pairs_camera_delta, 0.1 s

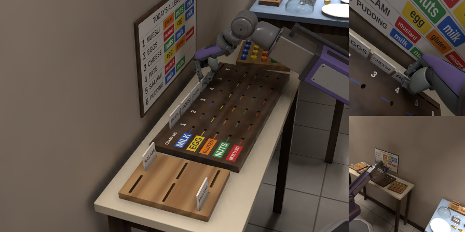R 96 -116 1474, 0 83 55, -91 -23 35, 0, tips 16 39 122, 24 54 121, 7 54 122, -8 29 64, -17 31 56. Base. Camera 742, -2 -84 -54

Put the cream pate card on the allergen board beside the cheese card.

position x=-1 y=+0 z=+0 grip=+1 thumb thumb_x=+1 thumb_y=+4 thumb_z=-1 index index_x=+0 index_y=-1 index_z=+0 middle middle_x=+0 middle_y=-1 middle_z=+0 ring ring_x=+0 ring_y=+0 ring_z=-2 little little_x=+1 little_y=+0 little_z=+1 | base forward=+0 left=+0 turn_left=+0.0
